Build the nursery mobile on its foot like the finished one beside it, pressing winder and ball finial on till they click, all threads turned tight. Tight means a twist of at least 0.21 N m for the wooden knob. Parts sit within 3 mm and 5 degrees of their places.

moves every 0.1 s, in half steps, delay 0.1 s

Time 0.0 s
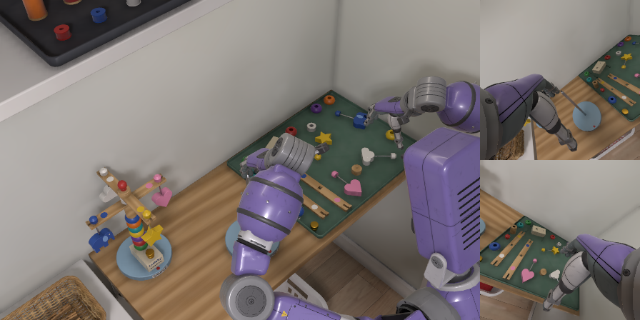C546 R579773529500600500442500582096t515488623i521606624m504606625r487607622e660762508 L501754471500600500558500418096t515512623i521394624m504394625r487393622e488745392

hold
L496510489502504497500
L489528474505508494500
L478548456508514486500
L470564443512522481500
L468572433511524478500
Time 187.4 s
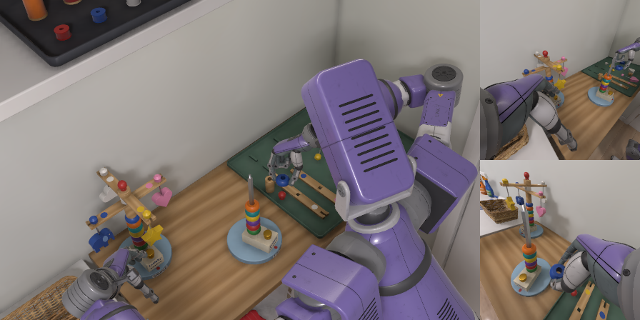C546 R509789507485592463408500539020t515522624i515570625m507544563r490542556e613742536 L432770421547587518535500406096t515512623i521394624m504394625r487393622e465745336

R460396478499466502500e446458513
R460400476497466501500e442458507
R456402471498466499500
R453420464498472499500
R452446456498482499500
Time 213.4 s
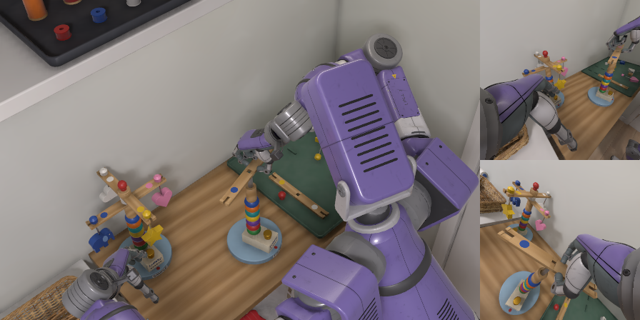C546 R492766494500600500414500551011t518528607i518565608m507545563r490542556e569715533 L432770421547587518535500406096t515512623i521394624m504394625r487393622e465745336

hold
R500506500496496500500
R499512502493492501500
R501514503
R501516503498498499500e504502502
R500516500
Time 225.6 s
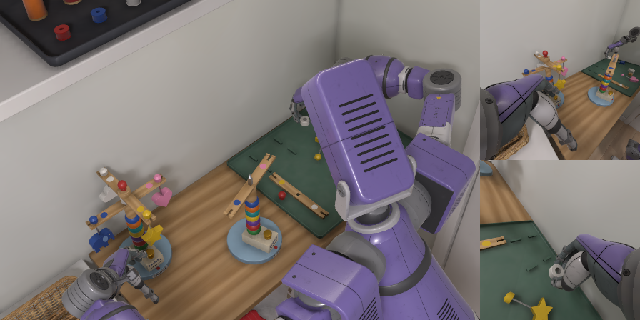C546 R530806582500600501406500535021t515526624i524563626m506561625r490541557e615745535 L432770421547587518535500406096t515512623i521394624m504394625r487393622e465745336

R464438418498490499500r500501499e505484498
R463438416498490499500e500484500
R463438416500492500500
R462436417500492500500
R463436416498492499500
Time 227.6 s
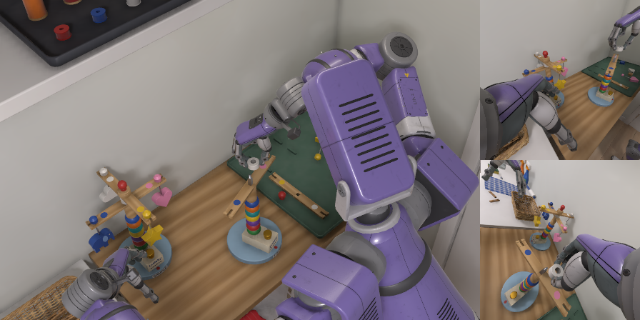C546 R491759493500600500400500508021t515526624i524564626m506561625r490543556e577715535 L432770421547587518535500406096t515512623i521394624m504394625r487393622e465745336

R494502489499498502500
R498502495
hold
hold
hold
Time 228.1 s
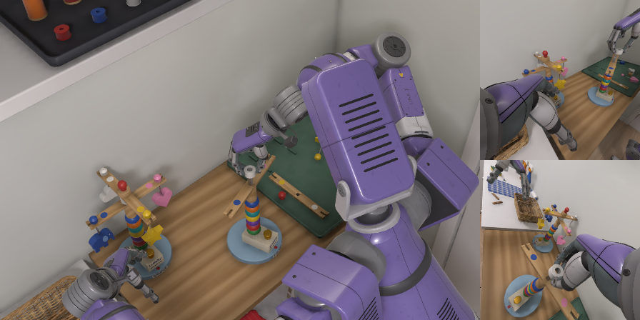C546 R489761489500600500400500507021t515526625i524564626m506561625r490543556e574715534 L432770421547587518535500406096t515512623i521394624m504394625r487393622e465745336

hold
R500510504
R499520506503500499500
R498528504
R500530500
R500530500
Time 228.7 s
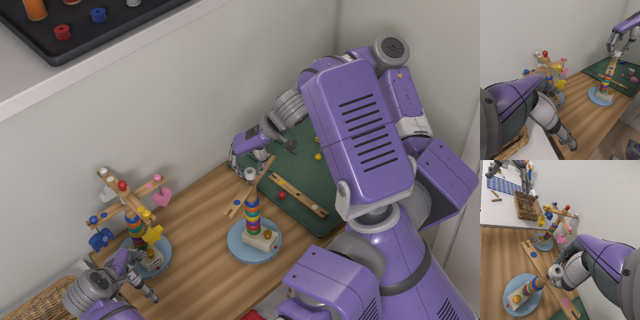C546 R489763490500600501400500507021t515526625i524564626m506561625r490543556e574716535 L432770421547587518535500406096t515512623i521394624m504394625r487393622e465745336

R500528500
R500524500
R500516500
R500508500
hold
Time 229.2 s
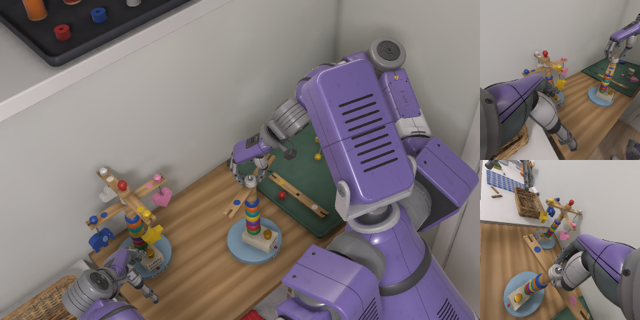C546 R489771490500600501400500507021t515526625i524564626m506561625r490543556e573719536 L432770421547587518535500406096t515512623i521394624m504394625r487393622e465745336

hold
Rt501509498i499494498m500498499
Rt500503500i500498500m500499500
Rt500499500i500501500m500501500
Rt500499500i500501500m500501500
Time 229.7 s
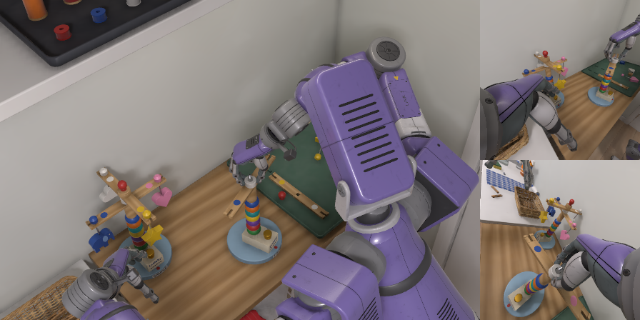C546 R489771490500600501400500507023t515525625i524564626m506562625r490543556e573719536 L432770421547587518535500406096t515512623i521394624m504394625r487393622e465745336

Rt500498500i500502500m500502500
Rt500498500i500502500m500503500
Rt500495500i500507500m500507500r500499501
Rm500509500r500499505
Rt500499500r500497507
Rr500498507
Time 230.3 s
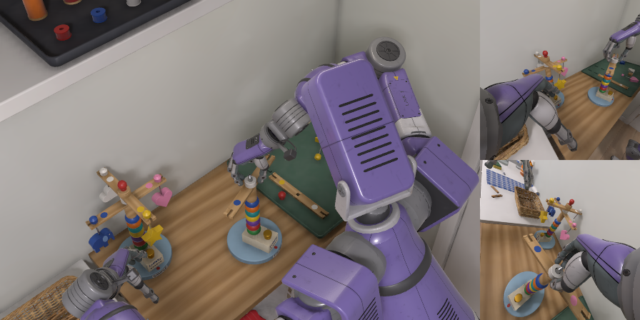C546 R489771490500600501400500507035t515520625i524571626m506569625r490542558e573719536 L432770421547587518535500406096t515512623i521394624m504394625r487393622e465745336

Rr500499505
hold
Ri500500499
Rr500500501
R501498503
R500486511500498500500
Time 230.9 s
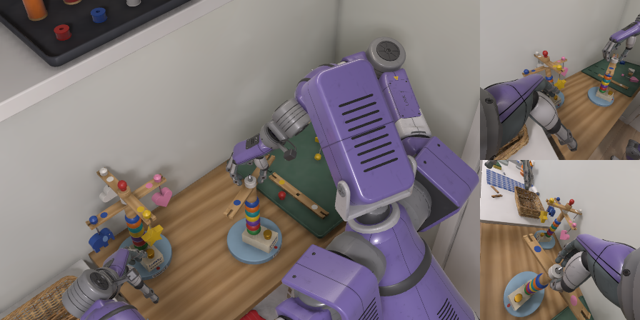C546 R489771490500600501400500507036t515521625i524572625m506573626r490541565e573719536 L432770421547587518535500406096t515512623i521394624m504394625r487393622e465745336

R500470520
R501464522500496500500e522486499
R500468520
R500478515500498500500
R500486511500498500500
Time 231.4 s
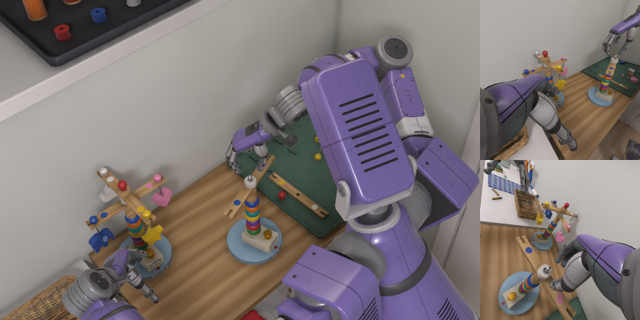C546 R489764495500600501400500505036t515521625i524573625m506573626r490541566e576717535 L432770421547587518535500406096t515512623i521394624m504394625r487393622e465745336

R499492506
hold
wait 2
Rt500499500i499502501m500499499
Rt500492501i498510502m499491495
Rt500481501i496521502m499475477
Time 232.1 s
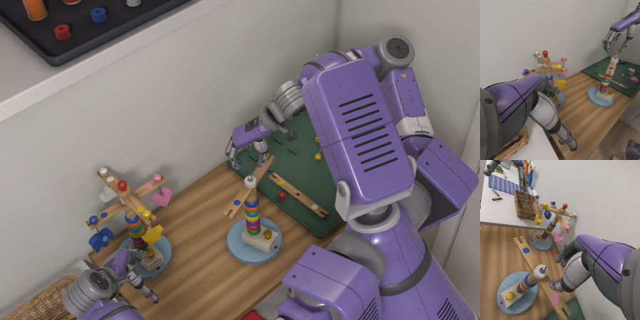C546 R489762496500600501400500504037t515521625i524573625m506572625r490541566e577717536 L432770421547587518535500406096t515512623i521394624m504394625r487393622e465745336

Rt500473499i493526499m500475462
Rt500475497i494522496m501483459
Ri495512496m501494476
Ri498505498m500499489
Rm500500495
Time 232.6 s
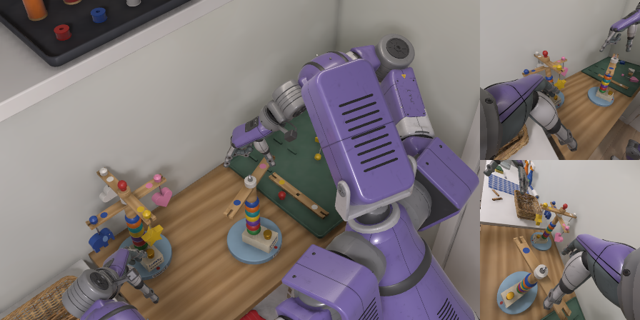C546 R489762496500600501400500504070t515489623i516605624m506543578r490541566e577717536 L432770421547587518535500406096t515512623i521394624m504394625r487393622e465745336

hold
hold
hold
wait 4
R510502522500494500500t501505501i500488502
R521502547500486500500t501511501i500483499
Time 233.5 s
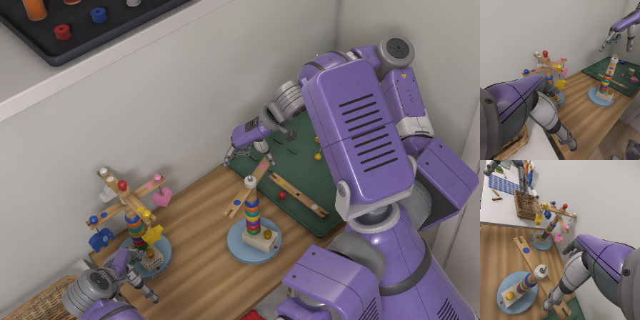C546 R489762496500600501400500504071t515488623i515606624m506543574r490541566e577717536 L432770421547587518535500406096t515512623i521394624m504394625r487393622e465745336

R535502575500480500500t500513501i500484496
R541506589500476500500t500511498i500488488
R546512597500472500500t500511493i501488485
R546520593500470500500t500513484i501490488e565540503
R549536586500468500500t500511485i500497494e555538500
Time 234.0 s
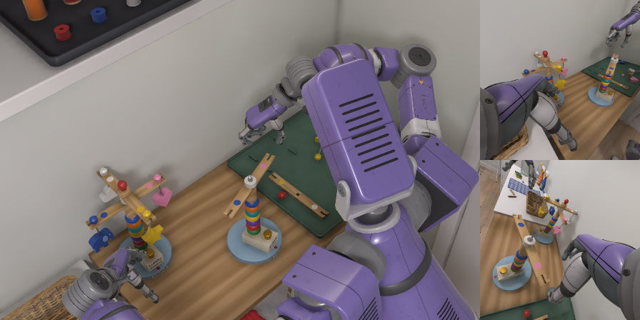C546 R499764517500600501401500483038t516508620i516578611m506543574r490541566e593727539 L432770421547587518535500406096t515512623i521394624m504394625r487393622e465745336

R552552576500466500500t501509489i500498498e547538499
R551572558501466498500t500504496i500498500
R545586538501468498500t500503498
R538596517501470498500t500502500i500499500
R534600502500474500500t501505499i501496499m500500498r500500498
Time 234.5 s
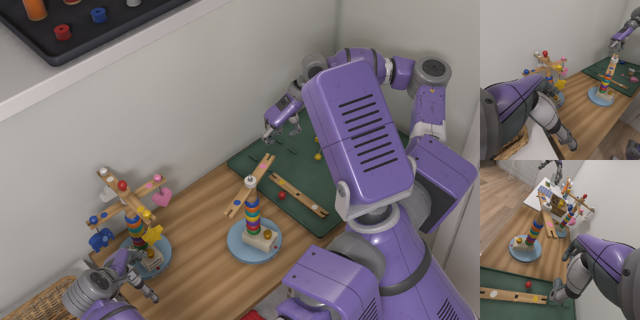C546 R512782532500600500411500455025t516519606i516574608m506543574r490541566e605738538 L432770421547587518535500406096t515512623i521394624m504394625r487393622e465745336

R532602492500478500500t500501500i500500499m501500500r500499500
R529598489500480500500i500501500r500500501e510522498
R526590490500480500500m500500501r500500501
R522578490500484500500t500499500
R517562490501488498500
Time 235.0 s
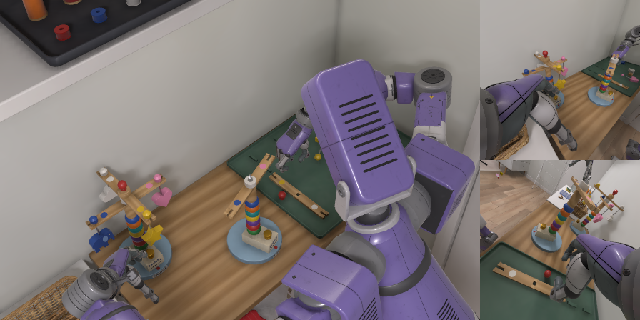C546 R519805531500600500420500440023t516520606i517574607m507543574r490540566e608745537 L432770421547587518535500406096t515512623i521394624m504394625r487393622e465745336

R514548493500490500500
R508532497500492500500
R505520498
hold
hold
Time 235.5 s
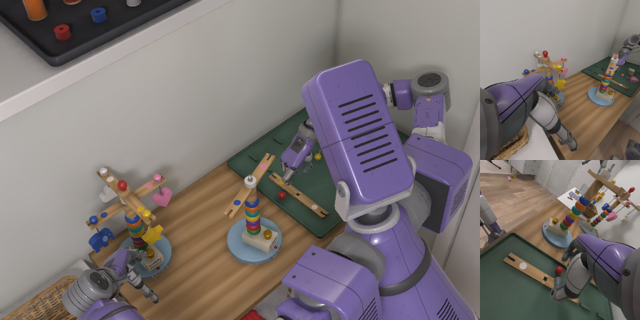C546 R522817529500600500425500433023t516520606i517574607m506543574r490540566e608749537 L432770421547587518535500406096t515512623i521394624m504394625r487393622e465745336

R500500500
hold
R500500500500498500500
R500500500
R500500500500500500500
R500504500
R505524494
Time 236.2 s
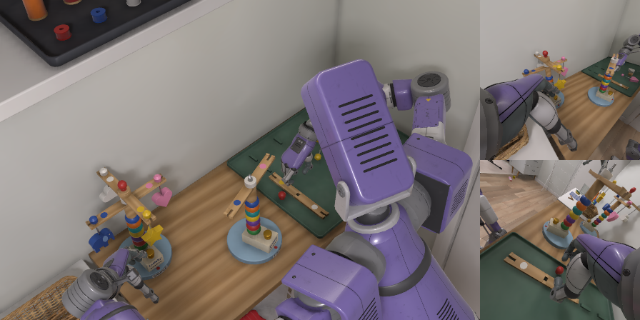C546 R522817529500600500426500433023t516520606i517574607m506543574r490540566e608749538 L432770421547587518535500406096t515512623i521394624m504394625r487393622e465745336

R510546487
R515564485
R515568485e498514499
R510562487e488512501
R505550494
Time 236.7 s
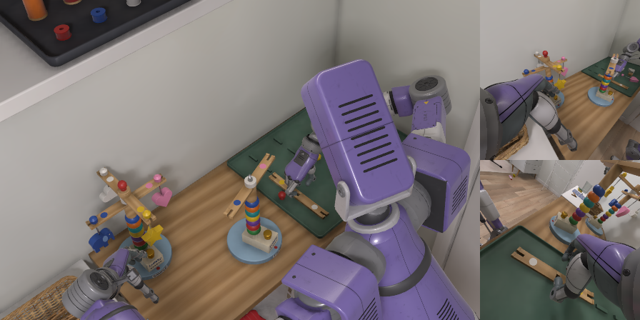C546 R525827527500600500426500433023t516520606i517574607m506543574r490540566e608752537 L432770421547587518535500406096t515512623i521394624m504394625r487393622e465745336

R503534499
R500520500
R500508500
R500504500
hold
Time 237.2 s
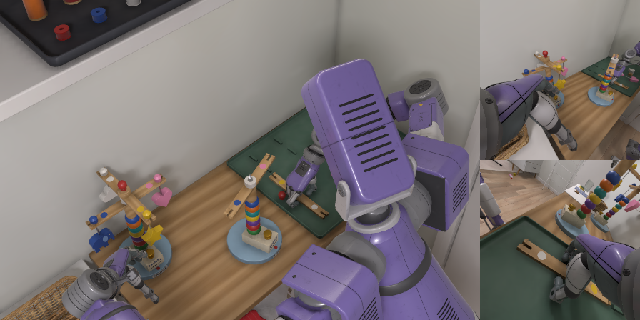C546 R526837525500600500426500433023t516520606i517574607m506543574r490540566e606754538 L432770421547587518535500406096t515512623i521394624m504394625r487393622e465745336

Ri500500501
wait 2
Rt501504500i500496501
hold
Ri500496501
Rt500503500i500495500
hold
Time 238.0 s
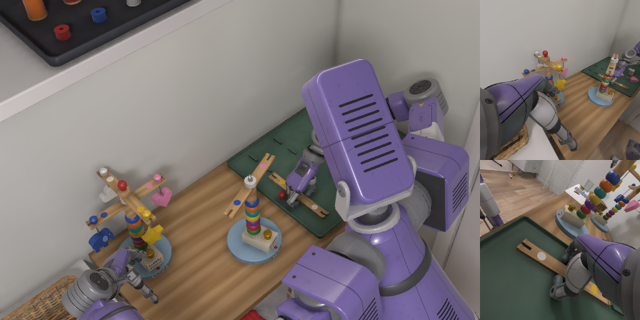C546 R525837525500600500426500433019t517523606i517571607m506543574r490540566e606754538 L432770421547587518535500406096t515512623i521394624m504394625r487393622e465745336

Rt500502500i500495500
Rt501502500
Rt501502500i501496501
Rt501503500i501496501
Rt500501500i500498500
Rt500504498i500496498m500500499r500500499
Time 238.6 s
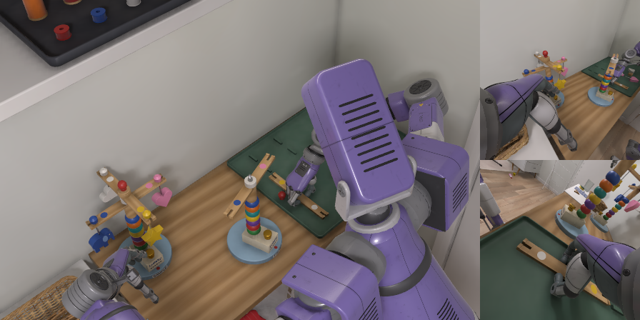C546 R525837525500600500426500433012t517527606i518565607m506543574r490540566e606754538 L432770421547587518535500406096t515512623i521394624m504394625r487393622e465745336

Rt500510496i501490495m500500497r500500497
Rt501514494i502486493
Rm500500497r500500497
R502488501t502515494i503485493m500500497r500500497
R502464501t501515494m500500497
R500440500500506500500m500500497r500500497
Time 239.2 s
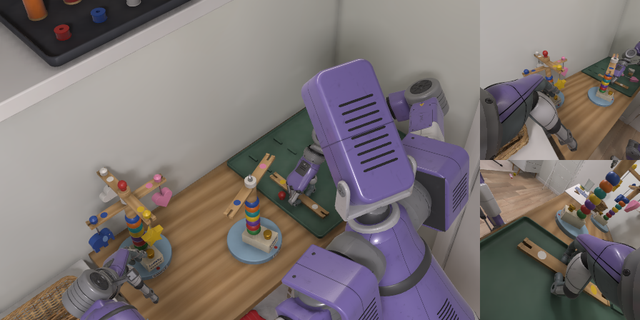C546 R526835525500600500426500433011t518528606i518565607m506544570r490540561e606754538 L432770421547587518535500406096t515512623i521394624m504394625r487393622e465745336

R503428499500516500500m500500497
R505426502500526500500m500500497r500501497
R507434503500534500500
R508442501500538500500m500500497r500501498
R508444501500538500500
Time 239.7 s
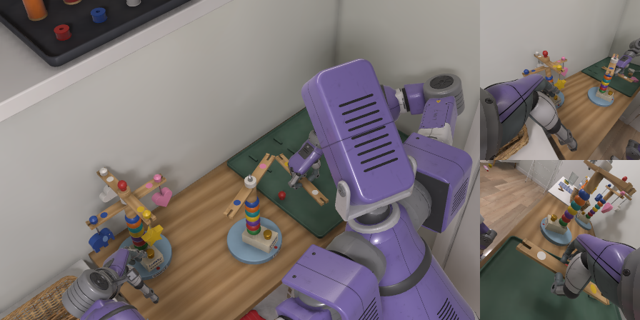C546 R527818526500600500413500450011t518528607i518565608m506544565r490541558e616749535 L432770421547587518535500406096t515512623i521394624m504394625r487393622e465745336

R508444501498536499500
R508444501498538499500m500501499r500501499
R507446503500538500500
R508444501500538500500
R508444501500538500500
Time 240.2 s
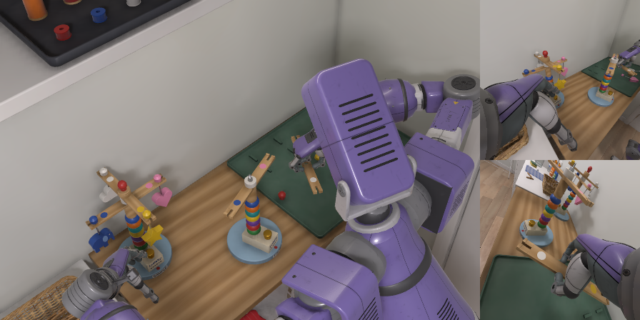C546 R529803526500600500402500482011t518528607i518565608m506544563r490542556e625746530 L432770421547587518535500406096t515512623i521394624m504394625r487393622e465745336

R508444501500540500500
R507444503500538500500
R508444501498538499500
R508444501498538499500
R510444502500538500500
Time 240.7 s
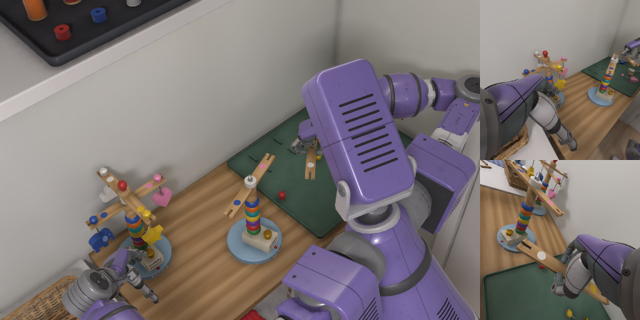C546 R532788527500600500402500518011t518528607i518565608m506545563r490543556e630745527 L432770421547587518535500406096t515512623i521394624m504394625r487393622e465745336

R507446503500538500500
R507444503500538500500
R508444501500538500500
R508444501500538500500
R506446501501538498500
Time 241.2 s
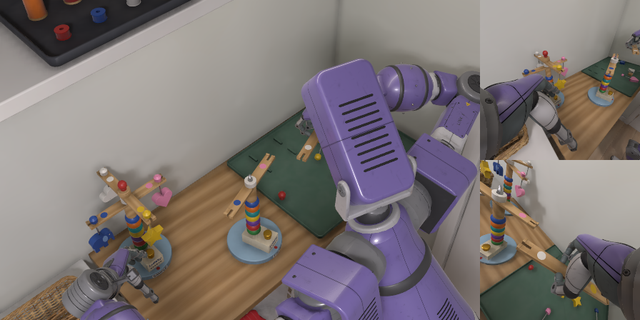C546 R534773527500600500414500550011t518528607i518565608m506545563r490543556e628743528 L432770421547587518535500406096t515512623i521394624m504394625r487393622e465745336

R504448500499538497500
R501452498498538499500e461468518 Le498500499
R498454495500538500500
R494456493502538501500
R491462491500538500500
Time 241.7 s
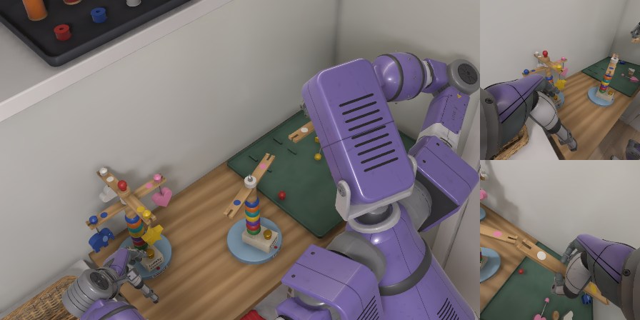C546 R535761527500600500434500575011t518528607i518565608m506545563r490543556e619736532 L432770421547587518535500406096t515512623i521394624m504394625r487393622e465745336

R485466489499538497500
R481472485501538498500
R476476480500538500500e427452507
R471482476500538500500e432444500
R464490473500538500500e427436491
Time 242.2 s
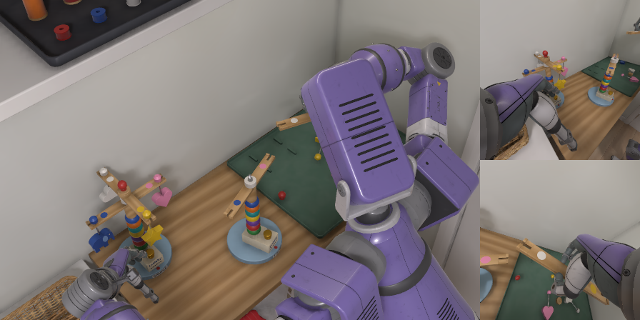C546 R530752523500600500467500594011t518528607i518565608m506545563r490543556e603725536 L432770421547587517535500406096t515512623i521394624m504394625r487393622e465745336

R456498467500538500500e420432484
R445506460500538500500e410430475
R437516454500538500500e400432464
R429524448500538500500e391436454
R423530446500538500500e386448447
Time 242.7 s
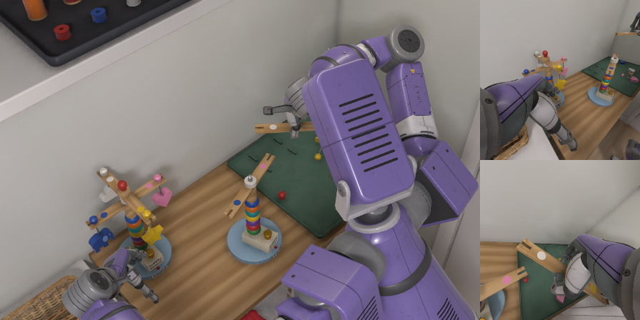C546 R516753513500600500501500600011t518528607i518565608m506545563r490543556e580708531 L432770421547587517535500406096t515512623i521394624m504394625r487393622e465745336

R423532446500538500500e388458437
R423532446500538500500e392470432
R425530447499536502500e400476425
R431528449499532502500e412490432
R441526456499528502500
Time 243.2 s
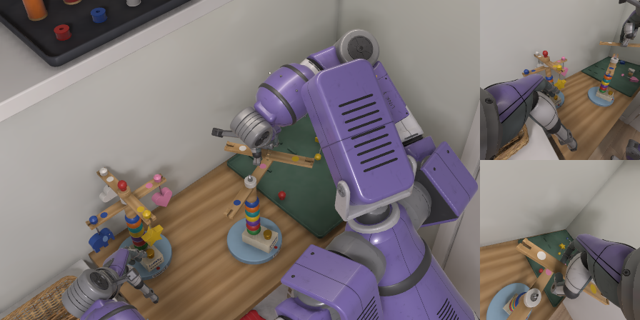C546 R496762499501600500535500594011t518528607i518565608m506545563r490543556e551697515 L432770421547587517535500406096t515512623i521394624m504394625r487393622e465745336

R454520466500522500500
R468514479500516500500
R480508487501510503500
R491504491499506502500
R495500496
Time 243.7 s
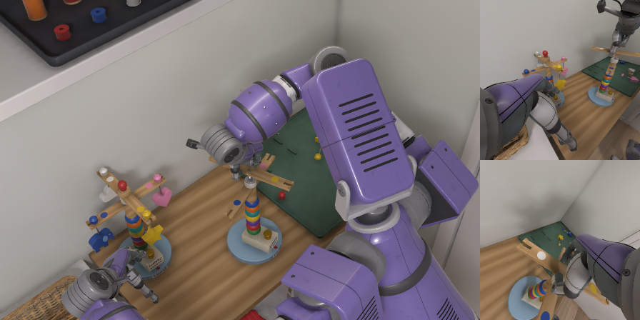C546 R486766492500600500550500587011t518528607i518565608m506545563r490543556e536700505 L432770421547587517535500406096t515512623i521394624m504394625r487393622e465745336

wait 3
R500500500
hold
hold
R502510501501500498500
R502518501
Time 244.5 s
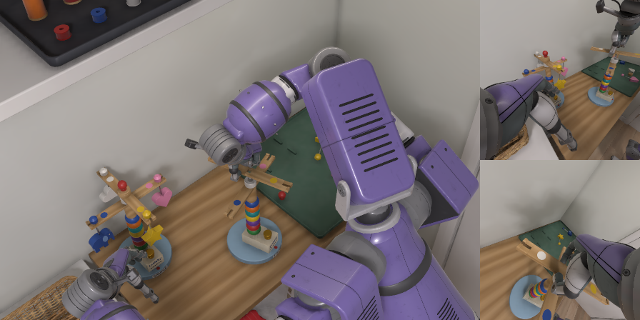C546 R486766492500600500550500586011t518528607i518565608m506545563r490543556e536700504 L432770421547587518535500406096t515512623i521394624m504394625r487393622e465745336

R502522501
R500520500498500499500
R500520500
R500514500
R500508500
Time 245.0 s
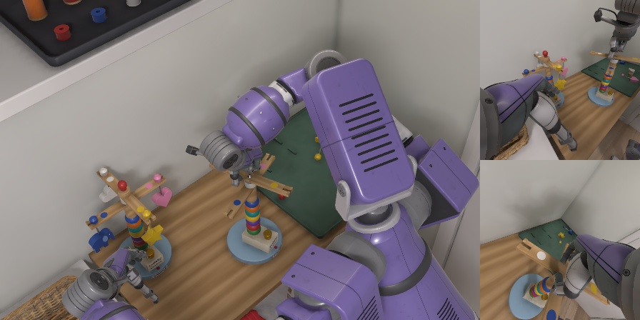C546 R486771492501600499550500586011t518528607i518565608m506545563r490543556e534703505 L432770421547587518535500406096t515512623i521394624m504394625r487393622e465745336

hold
hold
Rt502515493r500501500
R500500500
hold
hold
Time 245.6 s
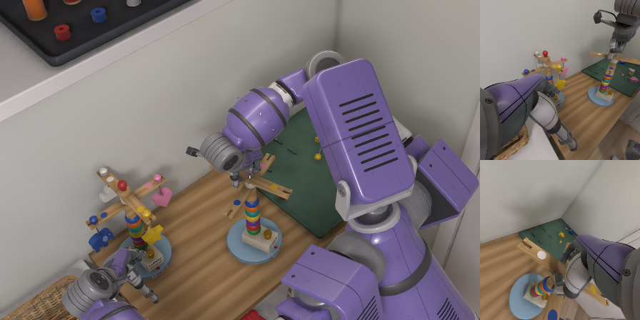C546 R486772492501600499550500586011t518528607i518565607m506545563r490543556e534703505 L432770421547587518535500406096t515512623i521394624m504394625r487393622e465745336

Rt500508497i501492497
Rt499500500i500499500
Rt500499500i500501500
Rt500498500i500502500
Rt500497500i500502500
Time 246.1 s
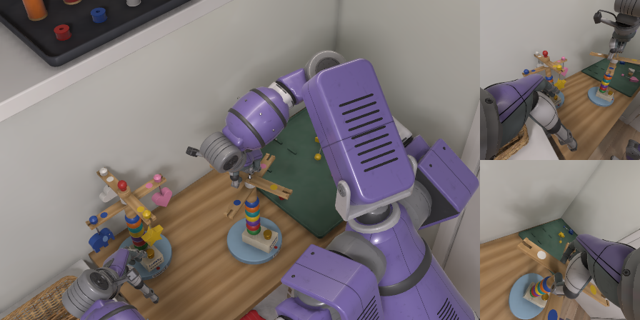C546 R486772492501600499550500586013t518527607i518566608m506545563r490543556e534703505 L432770421547587518535500406096t515512623i521394624m504394625r487393622e465745336

Rt500497500i500503499
Rt499495500i499505500m500499504r500498504
Rt499497500m500498507r500497506
Rm500498507r500497507
Rt499500500m500500506r500499505
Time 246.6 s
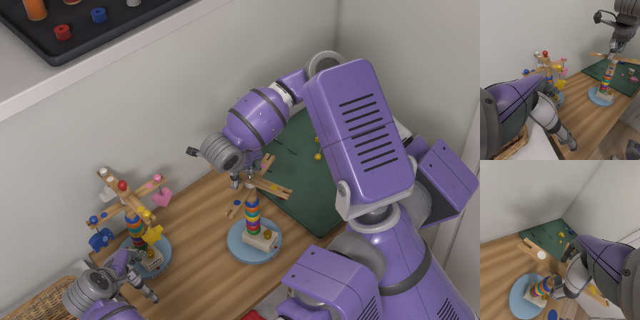C546 R486772492501600499550500586020t518522607i517571608m506543566r490541559e534703505 L432770421547587518535500406096t515512623i521394624m504394625r487393622e465745336

R502486501m500501505r500500504
R503460503
R515446515500494500500
R535452533500484500500e555468525
R548468545500480500500
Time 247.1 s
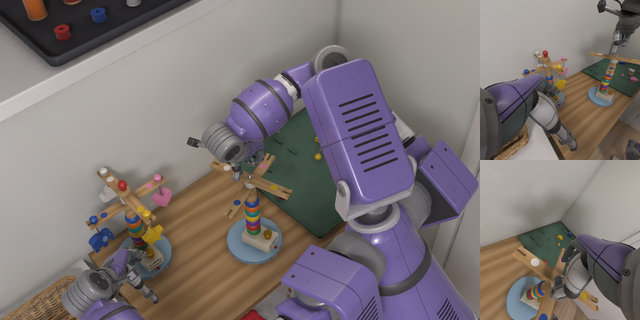C546 R488764494501600499548500588020t517522607i517572608m506543574r490540566e537700506 L432770421547587518535500406096t515512623i521394624m504394625r487393622e465745336

R546484545500482500500
R535492535500486500500
R521496522501490498500
R510498511501494498500
hold
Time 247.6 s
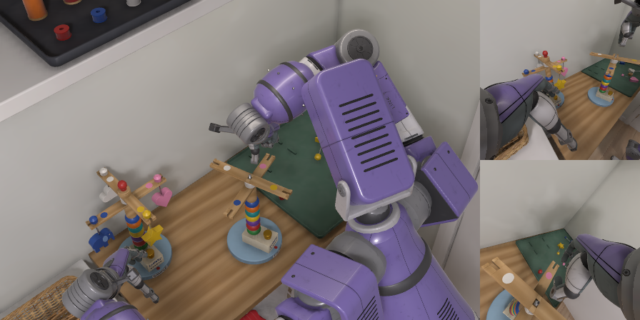C546 R497760503501600500535500594020t517522607i517572608m506543574r490540566e551697514 L432770421547587518535500406096t515512623i521394624m504394625r487393622e465745336

R502500501
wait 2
Rt500499501i499501502m500500501
Rt501495508i500508510m499501512
Rt502483516i501521516m499514535
Rt499473515i503528513m499537546
Rt500474508i506523505m501557536
